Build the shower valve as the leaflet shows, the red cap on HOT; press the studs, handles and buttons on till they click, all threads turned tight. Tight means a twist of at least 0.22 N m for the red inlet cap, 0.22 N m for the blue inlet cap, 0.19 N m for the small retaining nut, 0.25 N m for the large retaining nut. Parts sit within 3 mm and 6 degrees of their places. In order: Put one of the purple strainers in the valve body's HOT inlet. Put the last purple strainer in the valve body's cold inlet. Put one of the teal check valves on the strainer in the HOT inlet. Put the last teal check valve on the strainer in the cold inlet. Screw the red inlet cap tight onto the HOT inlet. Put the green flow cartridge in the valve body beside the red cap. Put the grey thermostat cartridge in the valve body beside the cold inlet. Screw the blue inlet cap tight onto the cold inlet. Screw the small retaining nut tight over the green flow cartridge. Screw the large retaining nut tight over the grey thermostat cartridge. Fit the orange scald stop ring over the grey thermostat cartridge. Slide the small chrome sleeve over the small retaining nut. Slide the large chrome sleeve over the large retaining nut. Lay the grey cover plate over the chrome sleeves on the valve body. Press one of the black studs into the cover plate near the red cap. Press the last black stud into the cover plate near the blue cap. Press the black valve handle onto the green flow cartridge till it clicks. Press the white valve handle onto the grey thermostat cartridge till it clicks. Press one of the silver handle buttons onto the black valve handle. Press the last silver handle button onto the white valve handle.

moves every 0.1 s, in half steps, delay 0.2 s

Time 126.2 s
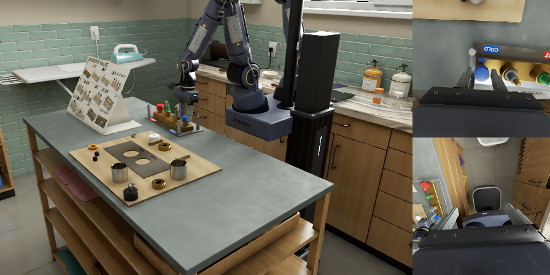C523 R514557697500600500576499565110e593498699 L478626605495600496441500581045e517498597

hold
hold
hold
hold
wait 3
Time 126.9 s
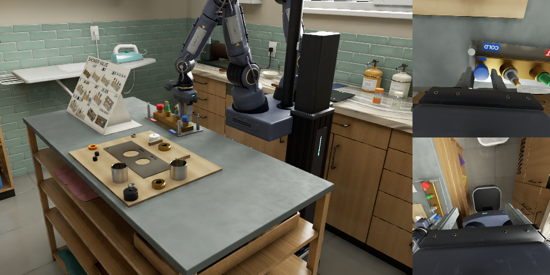C523 R514557697501600500576499565110e593498699 L478626605500600500441500581045e516499596

hold
hold
hold
hold
Le497498509
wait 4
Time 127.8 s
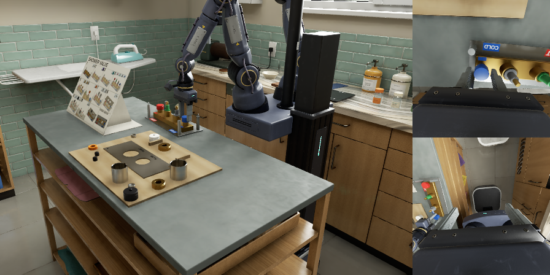C523 R514557697500600500576499565110e593498699 L478626605500600500441500581045e516499597

hold
Le499500508
hold
hold
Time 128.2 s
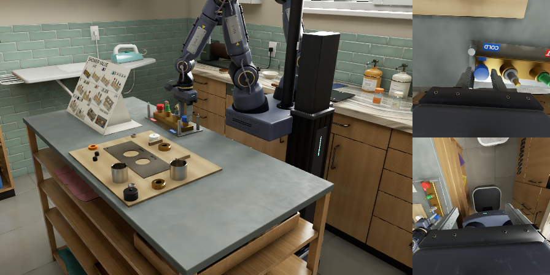C523 R514557697501600500576499565110e593498699 L479626605500600500441500580045e516499597

hold
L502498500500500500500e497498509
Le498498511
L502498502
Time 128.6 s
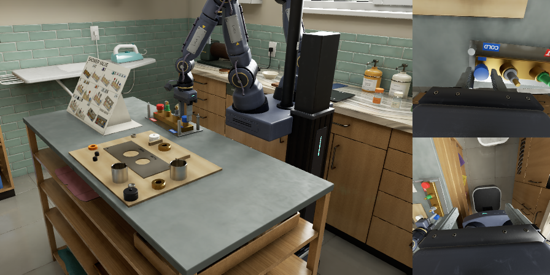C523 R514557697501600500576499565110e593498699 L479626605500600500441500580045e516499598

hold
Le498498513
hold
L502498502500500500500e497498519
